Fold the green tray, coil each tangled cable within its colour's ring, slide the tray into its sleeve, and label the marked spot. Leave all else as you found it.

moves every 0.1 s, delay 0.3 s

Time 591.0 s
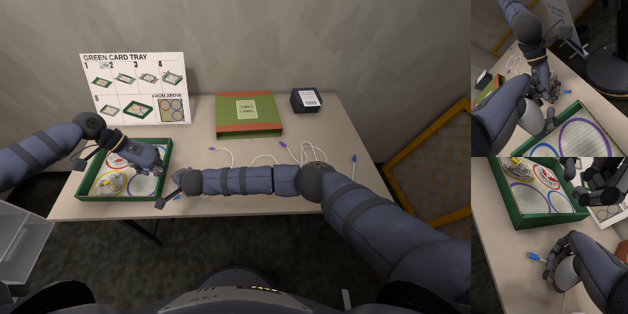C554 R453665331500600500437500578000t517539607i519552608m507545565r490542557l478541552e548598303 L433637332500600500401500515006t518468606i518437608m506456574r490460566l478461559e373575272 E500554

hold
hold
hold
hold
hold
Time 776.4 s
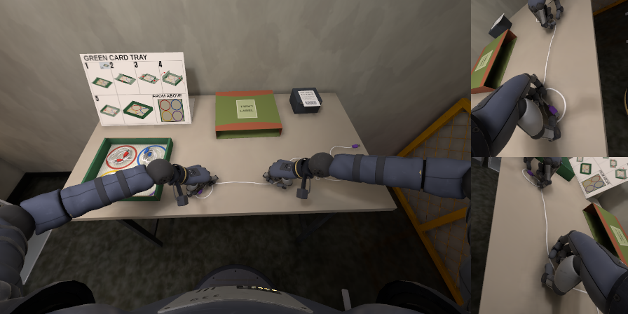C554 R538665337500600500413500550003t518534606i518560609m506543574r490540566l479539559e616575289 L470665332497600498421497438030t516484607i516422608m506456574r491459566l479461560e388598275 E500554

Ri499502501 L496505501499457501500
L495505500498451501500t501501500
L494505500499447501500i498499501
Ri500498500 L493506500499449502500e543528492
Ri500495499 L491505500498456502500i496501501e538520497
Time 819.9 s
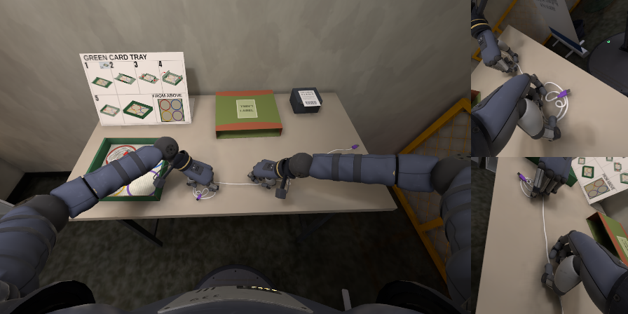C554 R524665338500600500414500551003t518534606i518560608m506544575r490540566l478539560e608579295 L470665333495600501401495510029t516484607i516423607m506457574r490460566l479461559e396601282 E500554

L499505498499467500500i499497502
L499505498499468500500t502501500
L499505498500467500500
L499505498500466500500t501501500
L499505497500464500500i499497502
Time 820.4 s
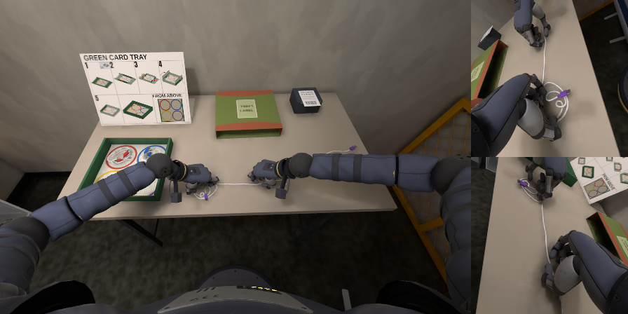C554 R524665338500600500414500551003t518534607i518560608m506544575r490540566l478539560e608579295 L470665333496600498410495456029t517484607i516422607m506457574r490460566l479461559e391603274 E500554

L499505497499460500500
Ri499501501 L499505497499455500500i499497502
L499505498500450500500
L499505497500449501500
L499505497499453501500
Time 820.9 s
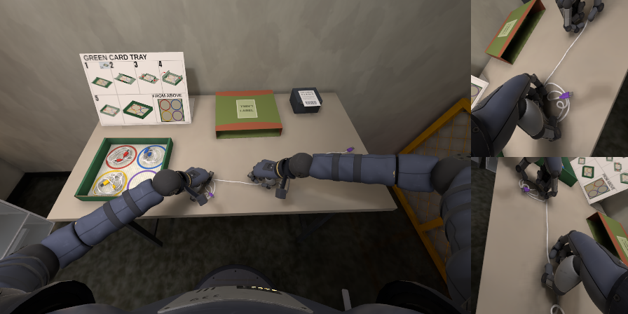C554 R524665338500600500414500551003t518534607i518560608m506544575r490540566l478539560e608579295 L470665332499600496462496407030t516484607i516422607m506457574r490460566l479461559e399616260 E500554

L500501497499466500500t501501500i499498502
L500493497
L499487499500506501500
L499485501500529501500t499499500i500502499
L499490502500545500500i501503498e452474515
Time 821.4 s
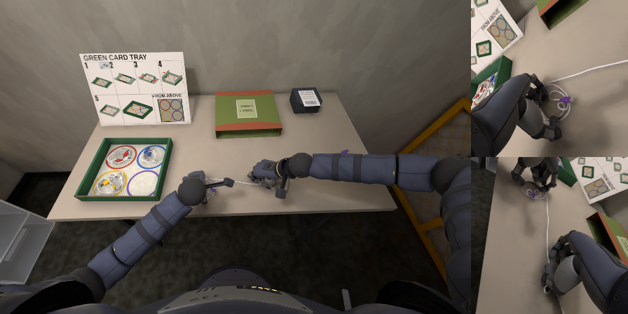C554 R524665337500600500414500551003t518534606i518560608m506544575r490540566l478539560e608579295 L471664330502600496526496404031t517485607i515420609m506457574r490460566l479461559e418627253 E500554

L499495502499552500500e448466519
L499497502499553499500e454463523
L500498501500550499500
L500499501500546499500
L500500501499543499500
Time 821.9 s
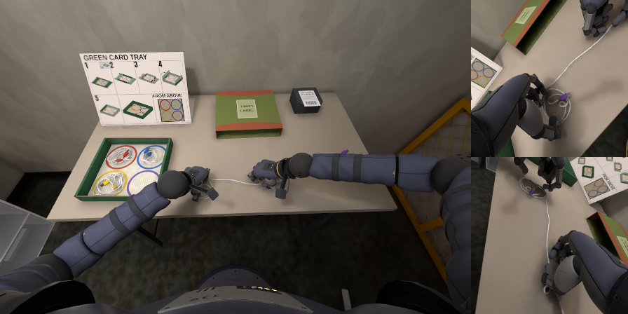C554 R524666337500600500414500551003t518534606i518560608m506544575r490540566l478539560e608579294 L471660331497600496452495412029t516484607i516422608m506457574r490460566l479461559e397614261 E500554

L500500501499541499500
L501499501500540499500
L501499501500542499500
L501500501499545499500
L501500500499548500500
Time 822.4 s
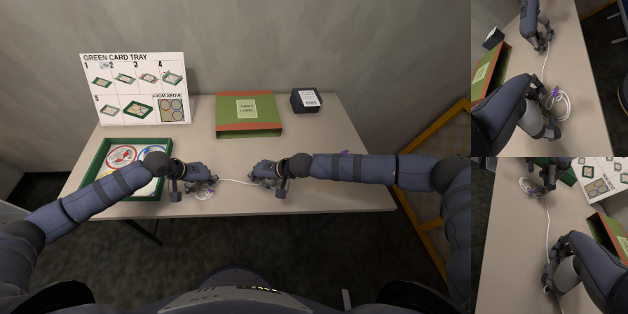C554 R524665337500600500414500551003t518534606i518560608m506544575r490540566l478539560e608579294 L470660331495600499406495465029t516484607i516422608m506457574r490460566l479461559e390603272 E500554

L502500500500551500500
L502500500500554500500
L501501499500555500500
L501501499500551500500
L500503500500544500500
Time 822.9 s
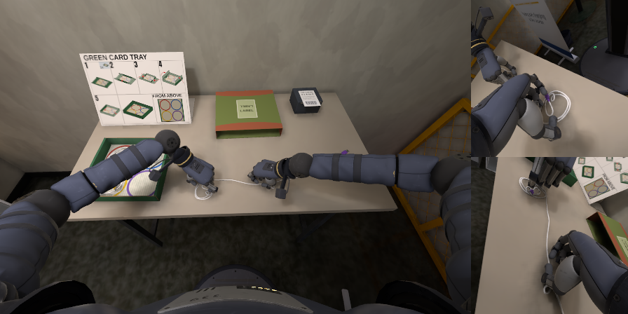C554 R524665337500600500414500551003t518534606i518560608m506544575r490540566l478539560e608579294 L471659331496600503413495549029t516484607i516422608m506457574r490460566l479461559e399599287 E500554

L500503500500532501500
L500501500500515501500
hold
L499501500500500500500
L500501500
